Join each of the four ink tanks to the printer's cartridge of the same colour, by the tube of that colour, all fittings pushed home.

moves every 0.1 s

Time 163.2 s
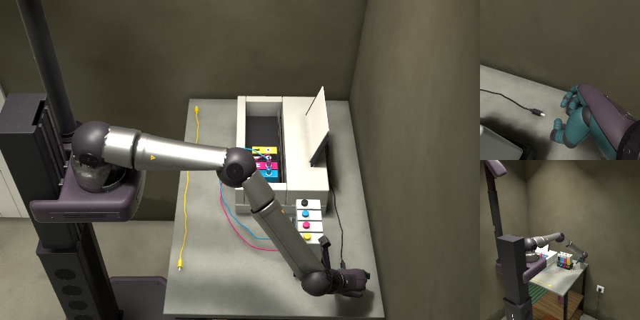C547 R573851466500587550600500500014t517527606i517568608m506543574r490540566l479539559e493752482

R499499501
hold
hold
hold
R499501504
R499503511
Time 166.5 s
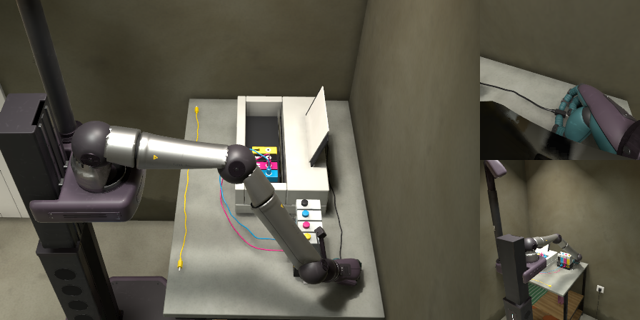C547 R573861481500587550600500501002t518534606i519558607m507543567r490540560l479540554e494757489

Rm500500497r500501497l500500498
Rt500507497i501492496m500500497l500501498
R499500499t501514493i502486492m500501498
R499498499t502521488i504480487m500501499r499501499
R499495499m500501499r499501499l500501499
R499490500t503522486i502480486
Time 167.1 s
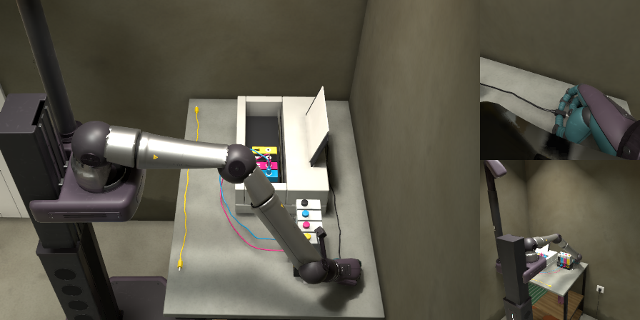C547 R573861481500587550600500501001t517534606i520557607m507544564r490542558l479541552e494757489

R498482500t504522486i503480487m500501499r500501499l500501499
R498473499t503519489i503483490m500501498r500501498l500501499
R498461497500500499500t503514492i502487493m500501498l500501498
R498452494499500498500t502510495i501491495r500501498
R498443490498500497500t502512494i501490494r500501499
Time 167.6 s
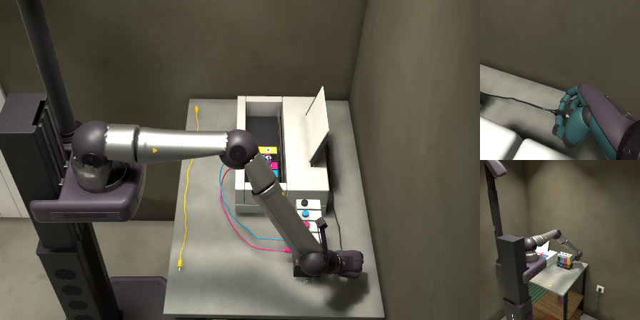C547 R572848480501587549600499500002t517534606i520557608m507546562r490543555l478542550e494744492

R498438487497500496500t502511494r500501500e497455511
R498435483496500495500t502513493i502489493l500499501
R498433481495500494500t503515491i503487491m500499501
R498432480495499493500t503517490i504485490
R498431480494498492500t503519488i504483488
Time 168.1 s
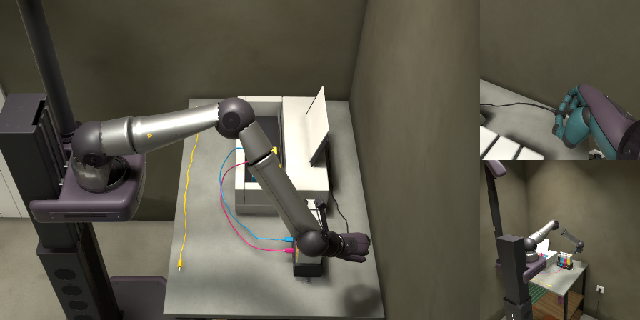C547 R572819472508590543600490501002t518534606i518557608m507545563r490544555l478542551e492723496

R498431479492498490500t503521487i504481487
R498431480491497489500t503518490i504484490m500501499
R498431481489496487500t502513493i502488493r500500499l500501499
R498432482488495485500t502510494i502491494e482465505
R498432482487495483500i500490494l501500500e482468505
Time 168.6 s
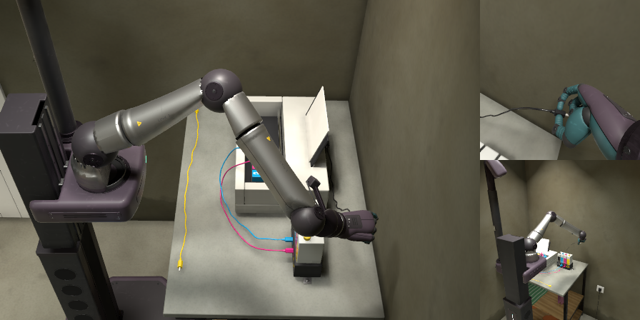C547 R572788463524592530596473508002t518534606i524557608m507546562r490543555l477542550e484703498

R498432482487494483500r500500501e482471503
R498432481487494483500e482472500
R498432481487494483500e482474498
R498433481488495484500e483477497
R498434481488495484500
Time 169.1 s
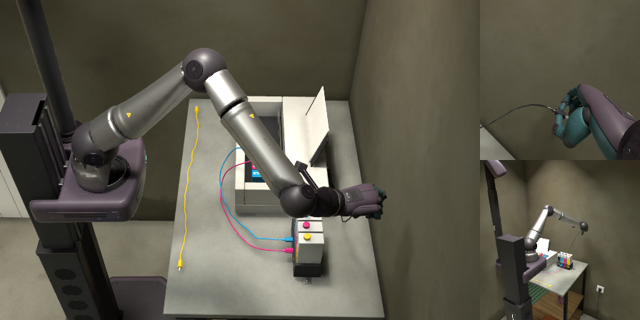C547 R573757454546588515584452524002t519534606i518557608m507546562r490543556l478542551e475691498

R498437481489495486500
R498440481490494487500
R499444481491494490500
R499446481492494491500
R499448481493495492500t501510496m500499501
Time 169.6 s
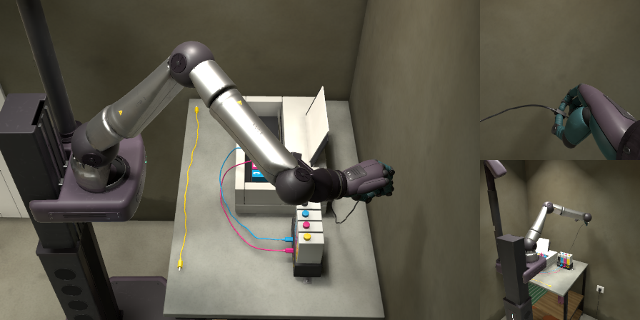C547 R573730445561579506571442540002t519534606i518557608m507546562r490543556l478542551e470684494

R498449481494495492500t501511495i502489493
R497450481494495493500t501510495i502490493
R495451480494495493500t501512494i502488492
R490457480495496494500t501514493i503486491
R483464479496497495500t502517491i502484489
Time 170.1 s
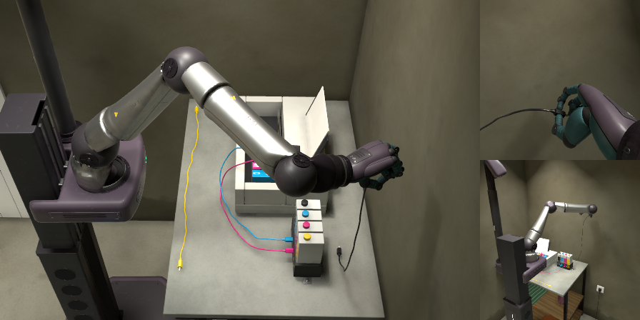C547 R572708436568573504561440551001t518534606i524556608m507545563r490543556l478542551e467682486

R474475481497498496500t503519488i498483487e492495491
R465483484498498498500t503515492i500486490m500501499r500500499e489491497
R457491490499499499500t502510495i501490493
R451496495t502509496
R448499502
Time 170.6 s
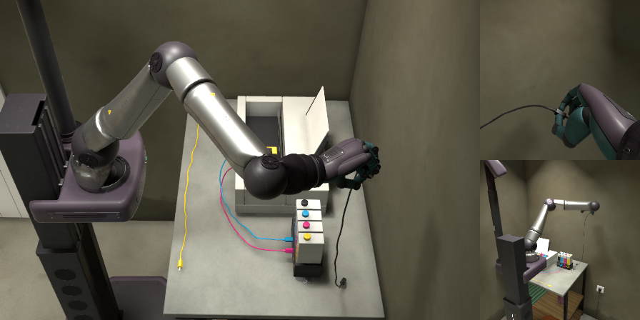C547 R557701429571570503558439554002t519535606i518557608m507546562r490543555l478542551e461677485

R449499506t502512494i503488492m500499501
R455500507t502514493i503486491
R462500507t502516491i504484489
R473500505t502518489i504482487
R482499504t503520488i505481485
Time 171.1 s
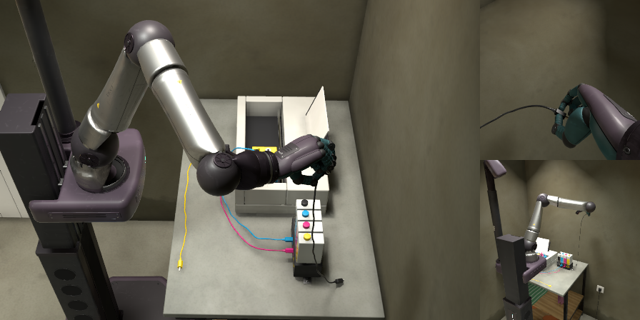C547 R538701432571570503558439554001t519535606i518557608m507545563r490543555l478542551e449669491

R491499502i505481486
Rt502515492i504485489m500501499
R498500500t501511495i502488492m500501498r499501499l500501499
Rt501509496i502490493m500501499
Rr499500500
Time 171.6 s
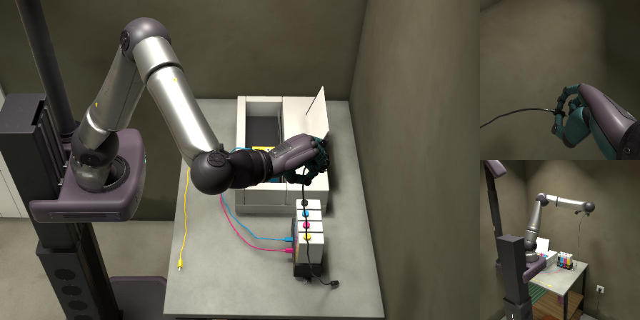C547 R536701432571571503558439554002t518534607i524556608m507546561r490544555l478543550e448668491

R498499500t502510495i497490493l500499501
hold
R498499500
R498499500
hold
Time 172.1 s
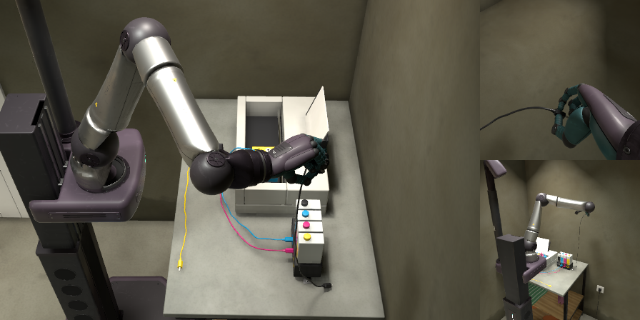C547 R536701432571571503558439554002t519534606i522557608m507546562r489543555l477542551e448668491

hold
B496501500
B486504500
B471508500
B458512500
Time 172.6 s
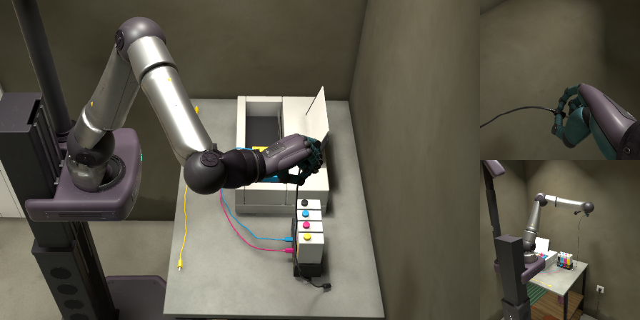C547 R531701433570571503559439554002t519534607i522557608m507546562r489543555l477542551e441668493

B450515499
B447516499
B449515500
B455513500
B466510500
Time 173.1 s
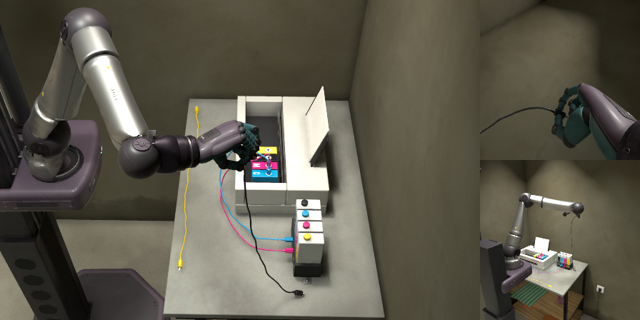C547 R504700441571570503558439554002t519534607i522557608m507546562r489543555l477542551e414668500

B480506500
Rt503510495m500499501l501500500
hold
hold
hold
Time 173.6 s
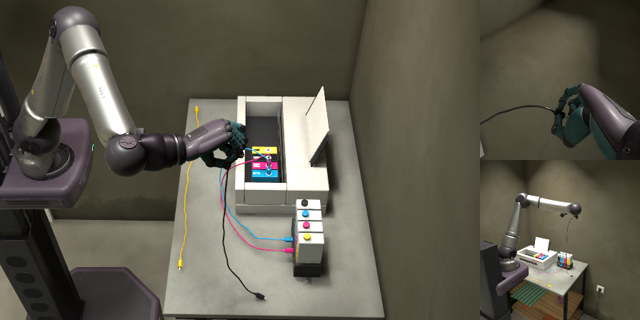C547 R498701443571571503559439554002t519534606i522557608m507545562r489543555l478542551e409668502

hold
hold
hold
hold
hold
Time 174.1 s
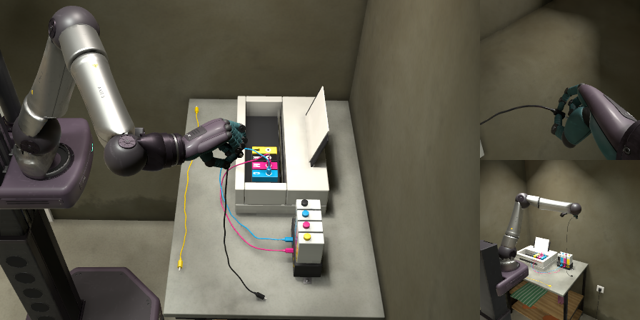C547 R498701443571571503558439554002t519534606i522557608m507545562r489543555l478542551e409668502

R498499500
hold
hold
hold
hold
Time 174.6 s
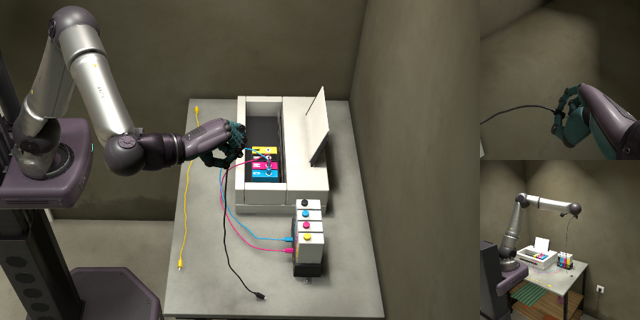C547 R497701443571571503558439554002t519534606i522557608m507545562r489543555l478542551e409668502

hold
R499499504
R500499509
R502499518
R504499527
R507499539
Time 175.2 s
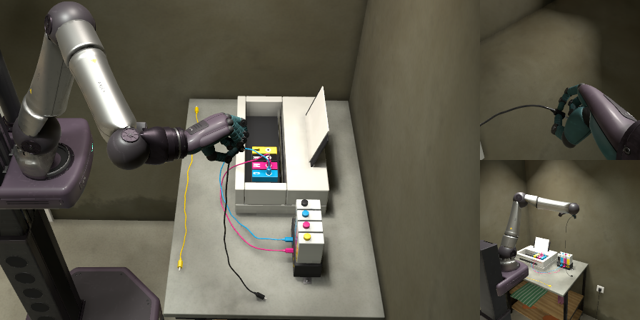C547 R499701448571571503558439554002t519534606i522557608m507545562r489543555l478542551e406666505

R510500549
R511502557
R510505561
R508511560501501502500
R505518558503502503500t503512494i499489492
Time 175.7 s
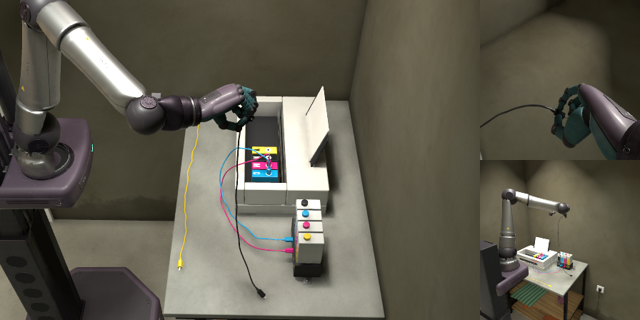C547 R504703473570571503559439553002t519534606i522557608m507545562r489543555l478542551e391661513

R501527554504503504500t503511495i499489493
R497535550505504505500i499490494
R492543545506505506500t503510495
R489548542507505507500i502491495e488498502
R485551539508506508500t502510495e493499504
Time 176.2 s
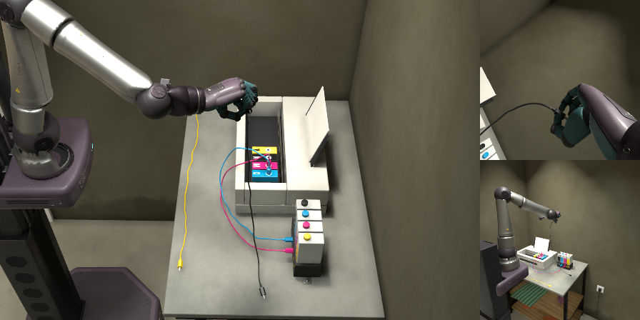C547 R503717494566575504566440545002t521534606i518557608m507545562r489543555l478542551e380659513

R483552538508506509500t501510495e496500505
R479552536509506510500
R476552534509506511500t501511495i502490494
R473551530510506511500t501510495
R472552525510506512500
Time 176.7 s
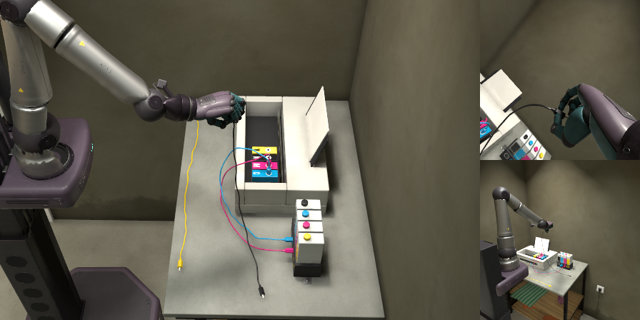C547 R493743512553584510579446529001t521535606i520557608m507545562r489543555l478542551e380659515

R472552515510506512500
R473552506510505512500i500490493
R474552494510505512500e533511522
R475552484511505513500e543516521
R478553473510504513500i502491494
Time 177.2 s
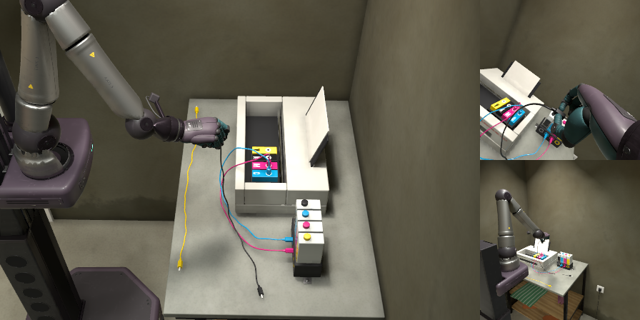C547 R481767515538590520590459514001t521534606i518557608m507545562r489543555l478542551e391663524

R481554466510502513500
R485555462509500512500
R489555462508499511500
R493556462506497510500e575551481
R496557463505495509500e569556474
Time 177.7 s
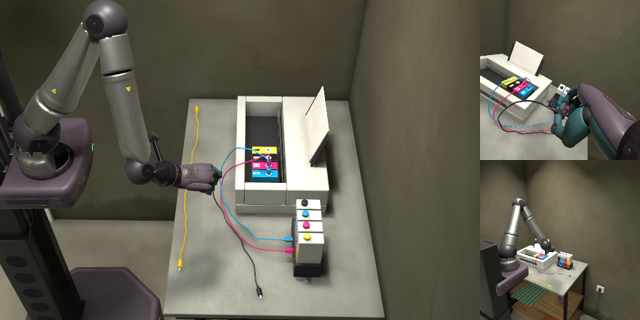C547 R474793499521592532596475509001t521535606i518557608m507545562r489543555l478542551e424679522

R499558463505493508500t500510496e563560467
R501559463505492508500t501512494i503488492e553561462
R503559463504492508500t501514493i503486491e544562460
R503559463504492508500t501516491i503484489e535562459
R503559464504492508500t501519489i504483487e528562459
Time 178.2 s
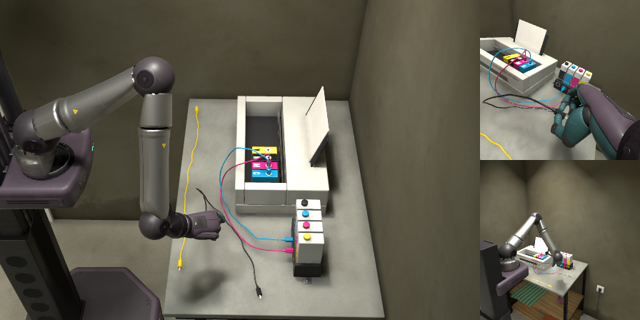C547 R475820483504591540597487520001t520535606i519557608m507545562r489543555l478542551e447707506

R503559464504492507500t502520488i505481486e521563460
R503558465504492507500t502521487i504480485e515563462
R502557466503492507500
R502552470503493506500
R502547475502494505500
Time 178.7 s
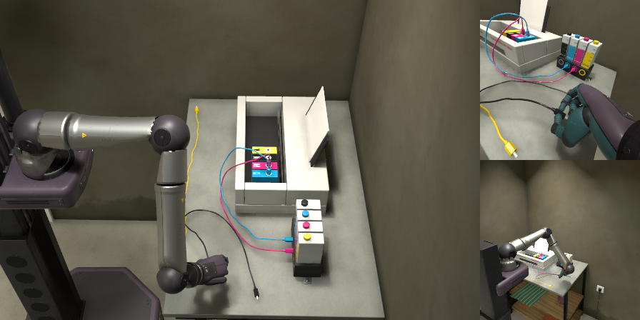C547 R476846468488588546595496532001t520535606i518557608m507545562r489543555l478542551e454735488

R502539481502496504500
R502531486501497503500
R502522492
R501514497
R500508500499500500500t501519488i504481486
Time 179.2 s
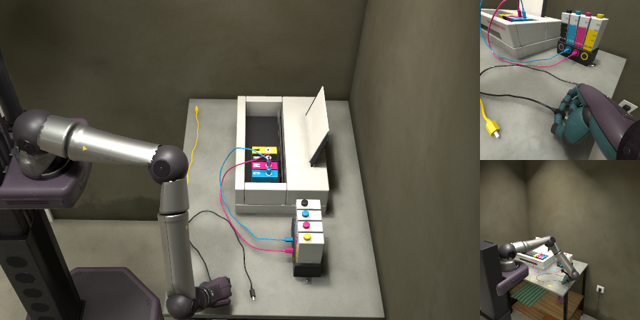C547 R477859462482586547593500536001t520535606i518557608m507545562r489543555l478542551e452749480

Rt501515491i504485489m500501499
R499503500t500511495i503489493l500501499
Rt500512494i503487492
Rt500515492i502485489l501500500
Rt500518490i498482487m500499501
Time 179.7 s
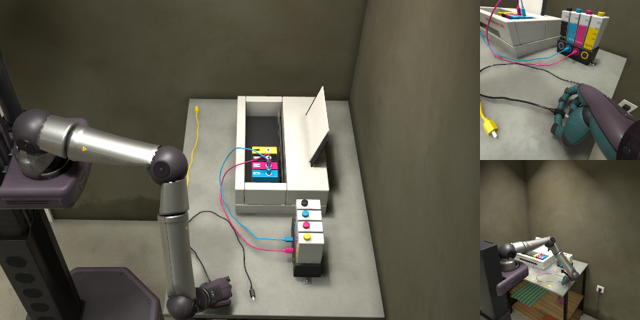C547 R477860462482587546593500536002t520534606i520557608m507546562r489543555l477543550e452750481

Rt502520489i503481487
Rt502522487i505480486
hold
Rt501517491i503484490
Rt500506497i501494497
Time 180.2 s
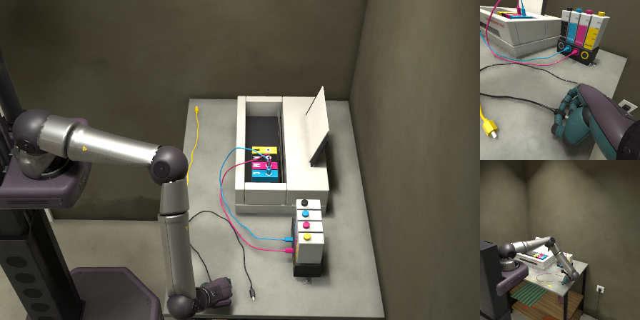C547 R477860462482587546593500536001t520535606i519557607m507545562r489543555l478542550e452750481

Rt500499500i500501500
Rt500496501i499503500
Rt500494501i499505500
Rt499490501i499510500m500499505r500498504l501498502
Rt498494500i499509500m500499506r501496505l501498505
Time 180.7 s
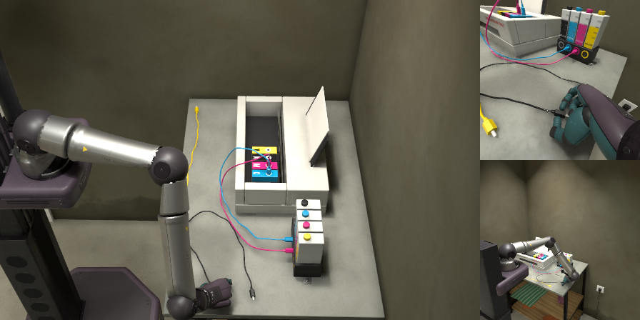C547 R477861462482587546593500536011t519528607i518563607m507545563r489543556l478541551e452750480

Rt498498499i499505500m500500506r500499505l501497505
Rm500500506r500500503l500499505
Rm500500505r500500502
Rm500499504r500500502l500501503
Rr500500502l501500502
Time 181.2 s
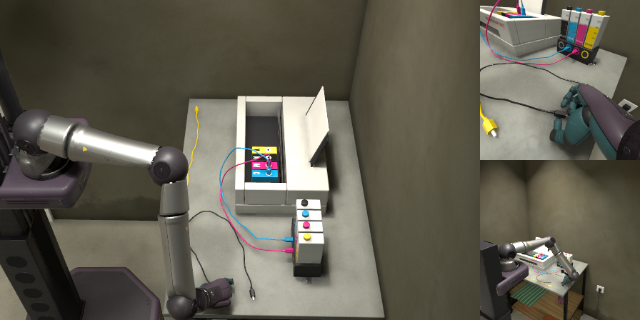C547 R477861462482587546593500536015t518526606i517568607m507543573r490541563l478539558e452750480

Rm500500501r500500502
Rr500500502l501500501
Rr500500502l500500501
hold
R500499500
Rr500499501
R500500501
R500500501
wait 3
R499497500
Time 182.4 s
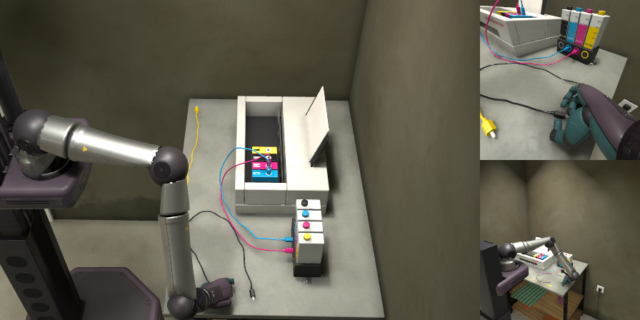C547 R477861462482587546593500536015t518526606i517568607m507544574r490540566l478539560e452750481

R500493500
R502488499498501499500
R506484498494502498500
R514482496487503497500
R522482494480505495500
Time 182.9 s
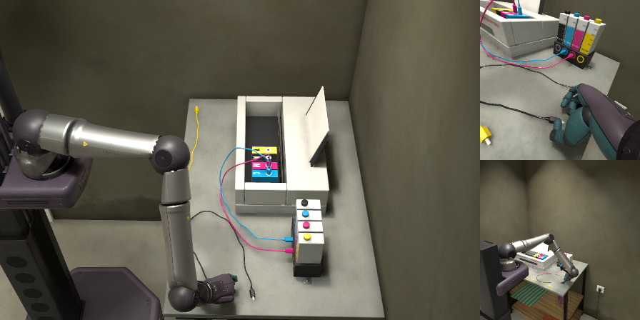C547 R481855461486592538594501533015t518526606i517568607m507544574r490540566l478539560e453744484

R530484493474507493500
R536487492469508492500e505477551
R539489490466508491500e503484557
R539491490465509491500e501494558
R535492491468509492500e499502553
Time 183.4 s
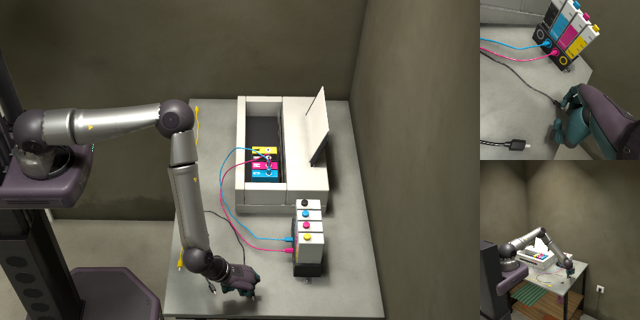C547 R498851455500600491598502520015t517526606i517568607m507544574r490540566l478539560e455735506

R530493492472507493500e497509550
R521495494480505495500e497512537
R514497496486503497500e497510526
R507499498493502498500
R503499498496501499500
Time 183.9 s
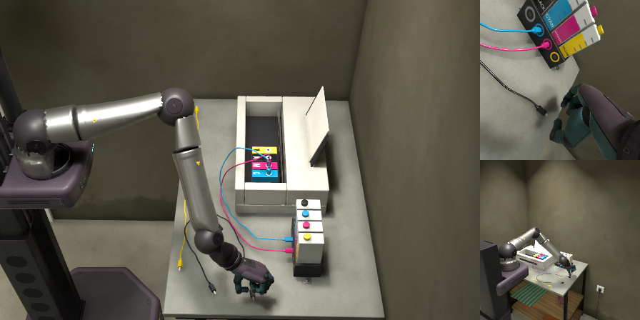C547 R506849452504595468599501514015t518526606i517568607m507544574r490540566l478539560e454738521

hold
R500500499
hold
hold
hold
R498502502497500499500
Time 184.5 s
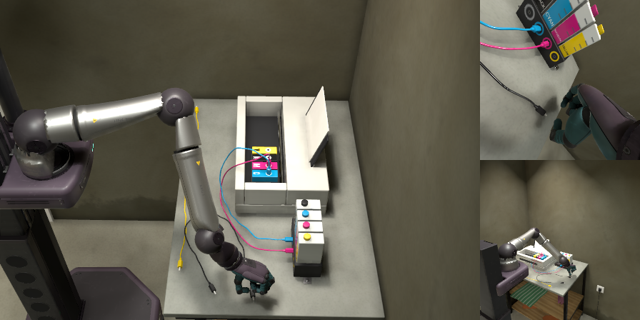C547 R507849451504594466599500513015t517526606i517568607m507544574r490540566l478539560e454739521

R498506504493500498500
R497512509486499498500
R497517511481499497500
R496521512480499497500
R497521509483500497500
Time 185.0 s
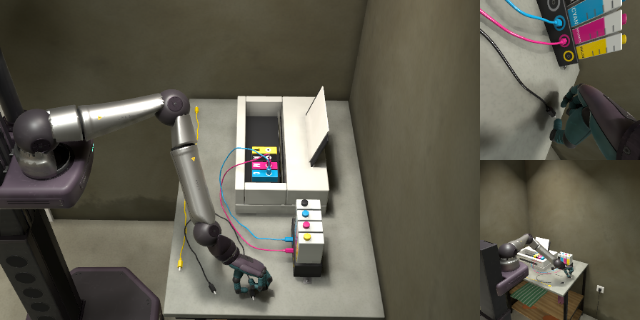C547 R506854454507585448599500514015t518526606i517568607m507544574r490540566l478539560e449753538

R498518506489500498500
R498514502494500499500
R498510500
R499506500
hold
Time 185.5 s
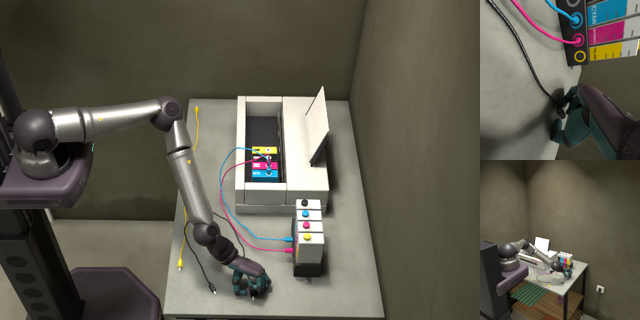C547 R505860455509579439599500514015t517526606i517568607m507544574r490540566l478539560e444765545

hold
Rt500505501i500496501
hold
Ri501496500
Rt501502500i501495500
Ri501495500
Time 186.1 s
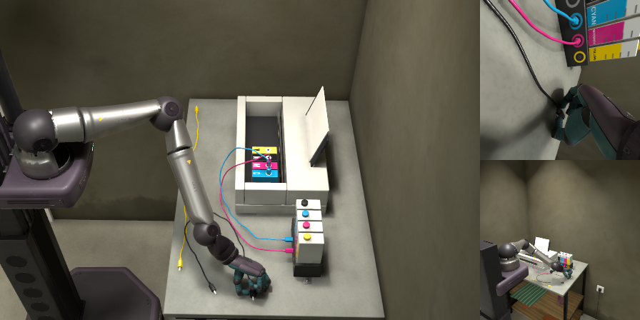C547 R506860456509579439599500514008t517531607i518564608m507544574r490540566l478539560e444765545

Rt501502500i501495501
Ri500495500
Rt500503500i500495500
Rt500503500i500495500
Rt500500499i500499499
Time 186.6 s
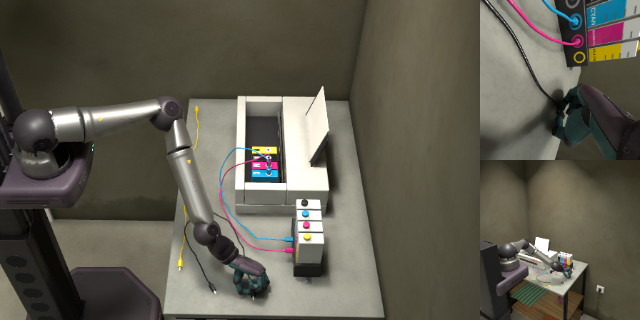C547 R506860456509579439599500514003t517533607i518559608m507544574r490540566l478539560e444765545

Rt501502498i501497498m500500499r500501498l501500499
Rt501504497i501495497m500500497r500500497l501500497
hold
Rt501505498i501494498m500500497r500500497l501500497
Rm500500497r500500497l501500497
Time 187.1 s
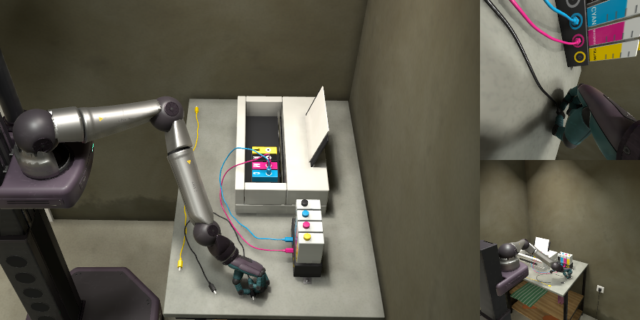C547 R506860456509579439599500514003t517534606i518559607m507544570r490540562l479539556e444766545

Rm500500497
Rm500500497r500500497l500500498
Rm500500497l500500498
Rt501507497i501492497m500500497r500501497l500501498
R498500499t502514493i503486493m500501498r500501499
R498499498t503521488i504480487m500501498r500501499l500501499
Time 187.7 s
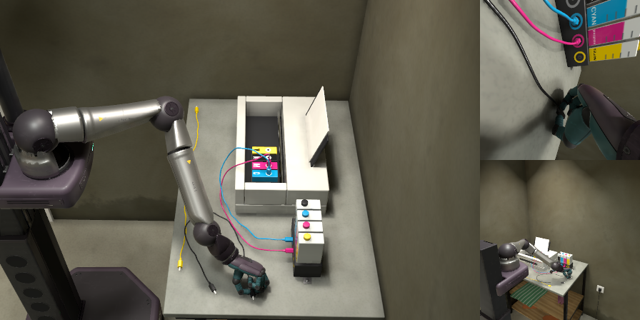C547 R506860456509579439599500514002t517534606i518559607m507544565r490540558l479540553e444765545

R498494498m500501498r500501499l500501499
R498487499i504481488
R499478503500498500500t502516491i503485491m500501498r500501498l500501499e500483507
R500471508500495501500t501511494i502489494m500501498l500501498
R501468515499488504500t501510495i502490495
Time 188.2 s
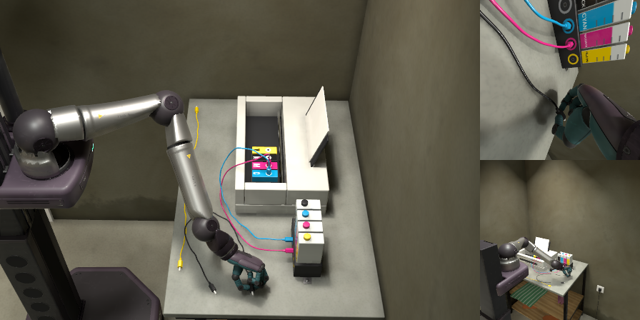C547 R505853457510579439599500517002t518534606i519558607m507546562r490542556l478542551e444760546

R503468522499480506500r499501499
R505472530499472508500m500499500
R506477535498467510500t501512493i501488493m500499501r499501500l500500501e499476505
R507481539497464511500t501515492i501486492r500501500e498483505
R507484540496463511500t501517490i501484490e497489506
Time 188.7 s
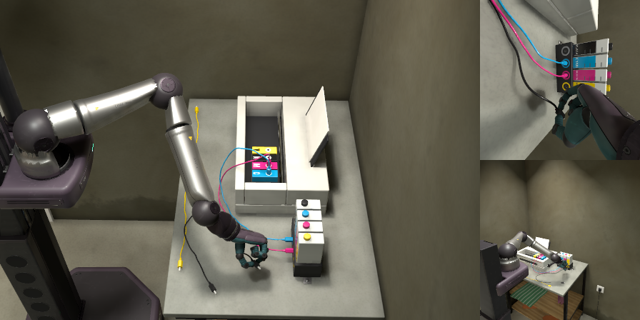C547 R509841471525579444582514555002t518534606i522557608m507545562r490543556l478542551e444748549

R508489541495462510500t502519489i500483489e496495507
R510494543493462510500t504521487i502481487
R511499545492462509500t504522486i503480486
R512502545492462507500
R512506543492464506500e494514508
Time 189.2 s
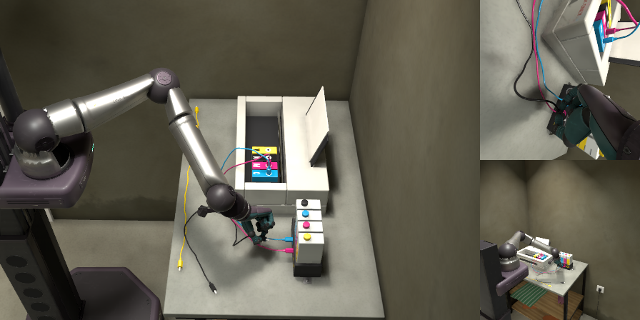C547 R514839491544578455535531588002t518535607i518557607m507545563r490543556l478542551e442747553

R514510541492468505500
R516517534494476503500
R519522527496483502500
R520525517498490501500
R521523510
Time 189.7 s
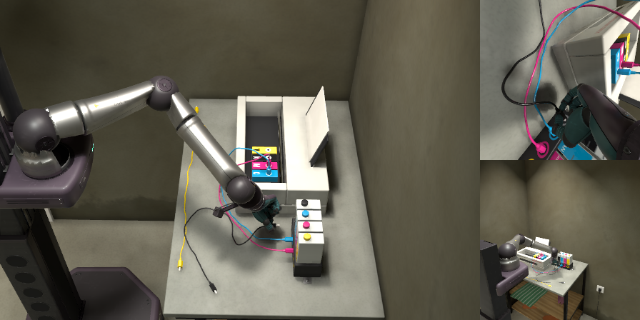C547 R523847506554577466500541591002t518535607i518557607m507545563r490543556l478542551e441755553

R518518503
R515511501
R510506499t502520487i504482488
Rt501516490i503485491m500501499r500501499l500500499
R502500499t500511493i502489494
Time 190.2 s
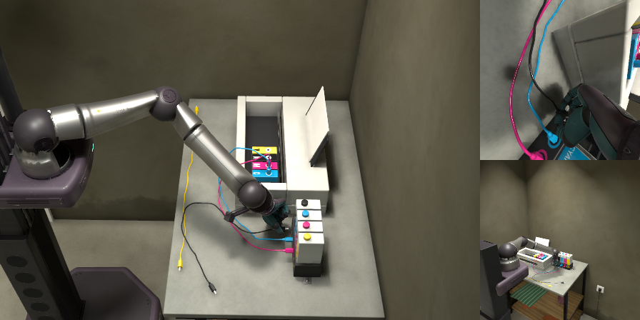C547 R529853508554577466499541591002t519535607i518557607m507545563r490543556l478542551e443760548

Rt500510494i502491495
Rl501500500
hold
hold
hold
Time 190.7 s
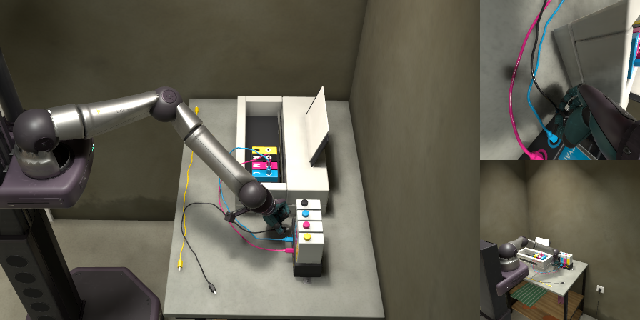C547 R530853507554577466499540591003t518534606i520557608m507546562r490544555l478542550e443760548

R499499499
R499499498
hold
hold
hold
R501498499
